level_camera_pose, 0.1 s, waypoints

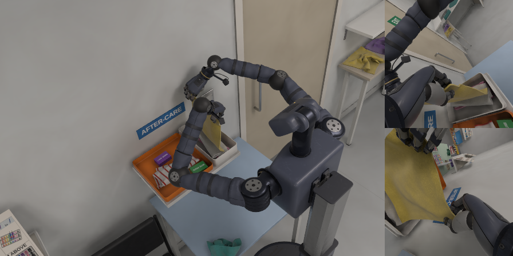R -148 1175 1370, -34 89 31, -68 0 -73, 0, tips 16 42 122, 21 58 125, 4 55 124, -13 52 121, -27 54 110. L -41 1178 1194, -19 96 19, -71 0 -71, 2, tips 16 -40 123, 21 -57 125, 4 -57 125, -13 -52 122, -27 -54 109. Base. Camera 1763, -9 71 70, 99 13 0
R463794592466589531432500427000t500500500i500500500m500500500r500500500l500500500 L490794548481596519429500429002t500500500i500500500m500500500r500500500l500500500 B500500500

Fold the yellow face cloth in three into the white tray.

R467791595465588532432500427000t500505499i500495498m500499500r500501500l500501500 L494792551480596519430500429000t499493497i500504498m500501500 B499500500
